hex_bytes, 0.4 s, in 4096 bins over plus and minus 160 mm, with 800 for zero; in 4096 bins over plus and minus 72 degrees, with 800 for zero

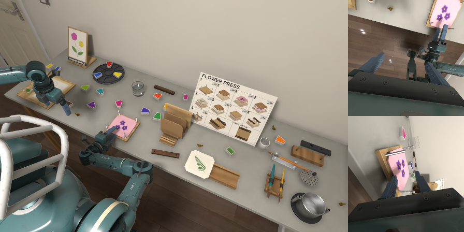R -284 987 660, 41 27 87, 12 -96 24, 47. L -487 756 629, 0 100 0, 91 0 -42, 110. Base. Camera 1046, 3 78 62, 100 -4 0

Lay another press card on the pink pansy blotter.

665B1C7BBA137F27FDC3D800800800800800800000800800800
